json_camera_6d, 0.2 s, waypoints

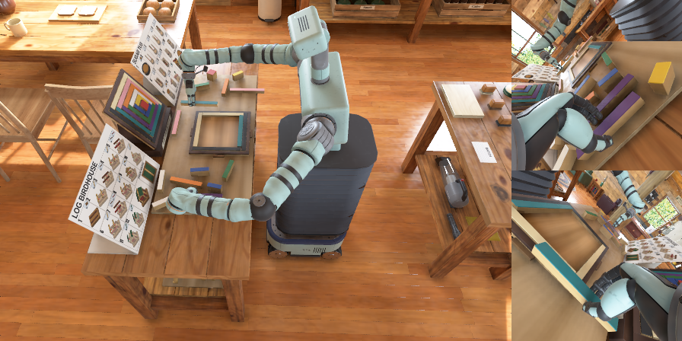R -302 -331 1715, 1 59 81, -3 81 -59, 15, tips 13 24 104, 17 51 105, 3 51 105. L -242 130 1393, 1 60 80, -2 80 -60, 30, tips 12 -18 105, 17 -60 105, 3 -61 106. Base. Camera 2048, -1 -60 -80
{"right": {"position": [-0.302, -0.331, 1.715], "rotation": [0.999, 0.023, -0.024, -0.033, 0.805, -0.592], "gripper": 0.015, "thumb": [0.013, 0.024, 0.104], "index": [0.017, 0.051, 0.105], "middle": [0.003, 0.051, 0.105]}, "left": {"position": [-0.242, 0.130, 1.393], "rotation": [1.000, 0.015, -0.019, -0.023, 0.802, -0.597], "gripper": 0.030, "thumb": [0.012, -0.018, 0.105], "index": [0.017, -0.060, 0.105], "middle": [0.003, -0.061, 0.106]}, "base": [0.000, 0.000, 0.000]}

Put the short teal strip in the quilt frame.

{"right": {"position": [-0.282, -0.303, 1.669], "rotation": [0.999, 0.024, -0.025, -0.034, 0.802, -0.597], "gripper": 0.000, "thumb": [0.015, 0.041, 0.099], "index": [0.017, 0.042, 0.102], "middle": [0.004, 0.046, 0.103]}, "left": {"position": [-0.242, 0.130, 1.393], "rotation": [1.000, 0.015, -0.018, -0.023, 0.802, -0.597], "gripper": 0.031, "thumb": [0.012, -0.018, 0.105], "index": [0.017, -0.060, 0.105], "middle": [0.003, -0.062, 0.105]}, "base": [0.001, 0.000, 0.000]}
